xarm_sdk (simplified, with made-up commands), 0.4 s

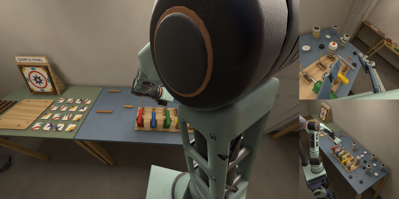R 415 42 264, 35 -78 -51, -49 -62 61, 64. Base. Camera -1 152 675, 68 14 -72, 21 -98 0
arm.set_servo_cartesian([415.2, 42.5, 263.7, 130.0, -36.9, -2.4])
arm.set_gripper_position(393)
base.move(0.0, 0.0, 0.0)

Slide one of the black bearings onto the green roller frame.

arm.set_servo_cartesian([484.1, -0.3, 257.3, 147.9, -38.5, -22.8])
arm.set_gripper_position(413)
base.move(-0.2, -0.2, 0.0)
